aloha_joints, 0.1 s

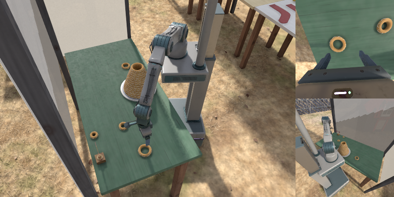R joints -68 63 1 64 -1 54 49, 296 612 106, -1 -1 -100, 34 -94 1, 93. Torso joints 582. Base. Camera 293 1309 1207, -2 -66 -75, -100 3 0
[-1.192, 1.103, 0.017, 1.114, -0.014, 0.936, 0.863, 0.85, 0.582, 0.000, 0.000, 0.000]

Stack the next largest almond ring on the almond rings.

[-1.211, 1.235, 0.014, 0.956, -0.015, 0.943, 0.879, 0.85, 0.582, 0.000, 0.000, 0.000]
